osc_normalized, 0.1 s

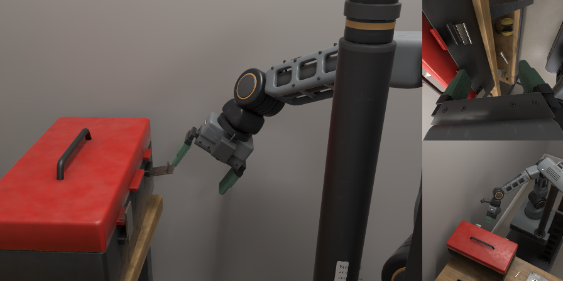R 256 367 126, -4 56 -83, 4 -83 -56, 94. Camera -512 270 538, 91 9 -41, 10 -100 0

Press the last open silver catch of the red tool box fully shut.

[0.102, -0.027, -0.064, -0.011, -0.005, -0.005, -0.99]
